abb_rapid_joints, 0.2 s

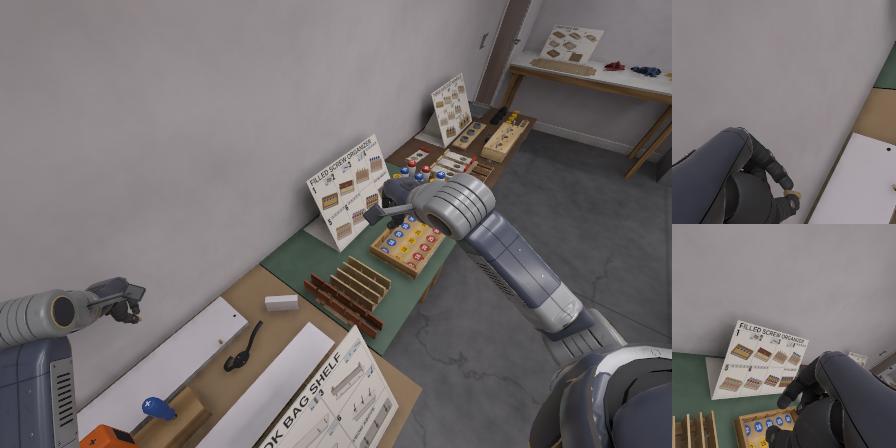R joints 56 53 -66 118 28 -84 36, 519 -213 1285, 26 0 -97, 97 0 26, 9, tips 15 30 125, 15 64 125, 6 44 74, -10 40 66, -21 40 59. L joints 65 24 -49 106 19 -83 2, 479 344 1145, 1 0 -100, -99 -17 -1, 0, tips 15 -37 125, 16 -57 125, 6 -44 70, -10 -41 62, -21 -40 56. Torso joints 844. Base. Camera 113 -17 1707, 69 -14 -71, -20 -98 0
T_ROB_R: MoveAbsJ [55.7,53.3,-66.1,118.2,28.4,-83.9,36.5], vmax, fine, tool0;
T_ROB_R: g_MoveTo 9.2;
T_ROB_R: Set_thumb [14.8,29.7,124.6];
T_ROB_R: Set_index [15.4,64.1,125.1];
T_ROB_R: Set_middle [6.2,43.8,74.0];
T_ROB_R: Set_ring [-9.7,40.4,65.6];
T_ROB_R: Set_little [-21.4,39.5,59.2];
T_ROB_L: MoveAbsJ [64.8,23.7,-49.1,106.0,19.2,-83.0,2.1], vmax, fine, tool0;
T_ROB_L: g_MoveTo 0.0;
T_ROB_L: Set_thumb [14.8,-37.5,124.6];
T_ROB_L: Set_index [16.1,-56.7,125.0];
T_ROB_L: Set_middle [6.3,-43.7,69.5];
T_ROB_L: Set_ring [-9.7,-41.0,61.8];
T_ROB_L: Set_little [-21.4,-40.2,55.8];
Set_torso [843.5];
Set_base [0.0,0.0,0.0];

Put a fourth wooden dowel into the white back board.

T_ROB_R: MoveAbsJ [55.7,53.3,-66.1,118.1,28.4,-83.9,36.4], vmax, fine, tool0;
T_ROB_R: g_MoveTo 9.3;
T_ROB_R: Set_thumb [14.9,30.0,124.7];
T_ROB_R: Set_index [14.9,63.5,125.1];
T_ROB_R: Set_middle [6.1,43.7,74.1];
T_ROB_R: Set_ring [-9.7,40.4,65.4];
T_ROB_R: Set_little [-21.2,39.5,59.2];
T_ROB_L: MoveAbsJ [62.4,24.5,-49.4,105.4,18.3,-82.9,4.5], vmax, fine, tool0;
T_ROB_L: g_MoveTo 0.1;
T_ROB_L: Set_thumb [15.8,-40.7,123.0];
T_ROB_L: Set_index [17.0,-54.0,124.1];
T_ROB_L: Set_middle [6.2,-43.5,69.7];
T_ROB_L: Set_ring [-9.7,-41.1,61.6];
T_ROB_L: Set_little [-21.2,-40.2,55.7];
